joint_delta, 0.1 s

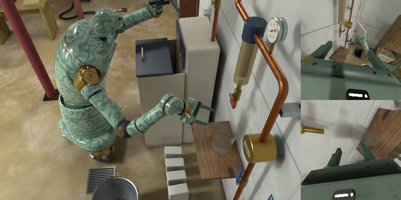R joints 79 34 -6 91 74 -96 -97, 798 -360 812, 80 20 -56, -33 -63 -70, 60. L joints 125 31 -37 110 -117 80 0, 579 30 1115, 47 -86 -21, -88 -48 -1, 110. Torso joints 15. Camera 699 -1137 1755, -14 67 -73, 99 13 -6

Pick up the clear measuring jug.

R440495445568392504464500 L498500500501499499500500
